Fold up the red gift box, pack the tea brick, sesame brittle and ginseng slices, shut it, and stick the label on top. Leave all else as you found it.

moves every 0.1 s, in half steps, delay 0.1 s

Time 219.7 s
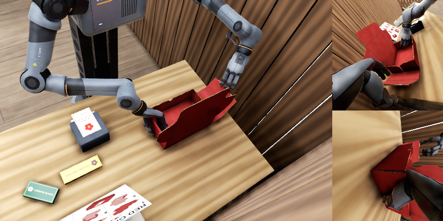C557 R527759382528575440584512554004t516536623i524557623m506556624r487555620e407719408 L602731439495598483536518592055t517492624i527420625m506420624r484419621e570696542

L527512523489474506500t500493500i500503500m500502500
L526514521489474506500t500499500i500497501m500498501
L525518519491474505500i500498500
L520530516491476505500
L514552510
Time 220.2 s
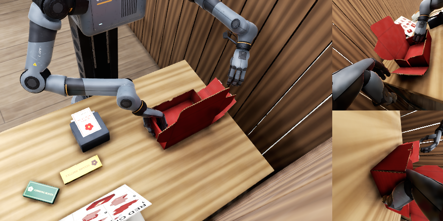C557 R527759382528575440584512554004t516536623i524557623m506556624r487555620e407719408 L609735446496596471510530595049t517486624i526421625m506420625r484420621e560701550

L508570506
L504552499
hold
hold
hold
L501502497500498500500
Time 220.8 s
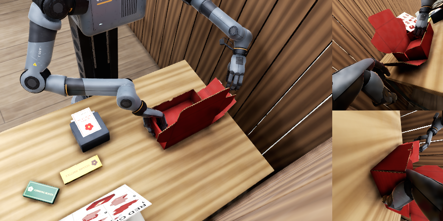C557 R527759382528575440584512554004t516536623i524557623m506556624r487555620e407719408 L610745447497595470509530595049t517486624i527421625m506420625r484420621e558704549

L501502496500502500500
L496500489502516499500
L490496482504530499500
L487494481506536498500
L487494479506536498500
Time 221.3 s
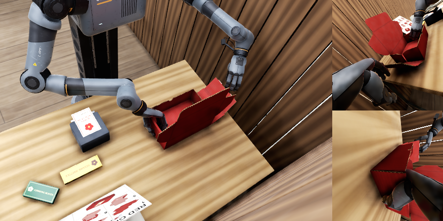C557 R527759382528575440584512554004t516536623i524557623m506556624r487555620e407719408 L608744445494596472522529593049t517486624i527421625m506420625r484420621e562703545

L485494480506536498500
L487494479504538499500
L487494479504538499500
L485494480506536498500
L485494480506536498500
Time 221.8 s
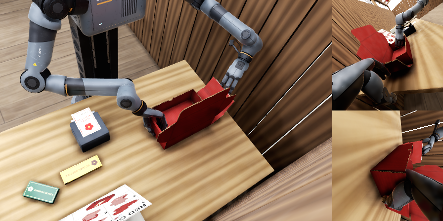C557 R527759382528575440584512554004t516536623i524557623m506556624r487555620e407719408 L603742440487597479553525581049t517486624i527421625m506420625r484420621e570701534

L487494479506538498500
L486494477504538499500
L481492477506534498500
L464478470507520496500m500500499
L448466461506506494500
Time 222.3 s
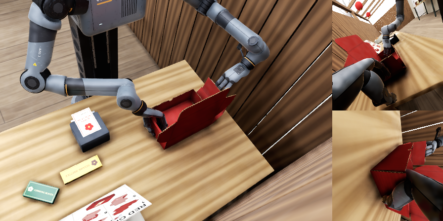C557 R527759382528575440584512554004t516536623i524557623m506556624r487555620e407719408 L599740436484598487576521562049t517486624i527421625m506420625r484420621e575699524

L441468457
R494530500 L438478456e501502491
L438492456499500503500
L442502459498500505500m500499501
L449516462496500506500
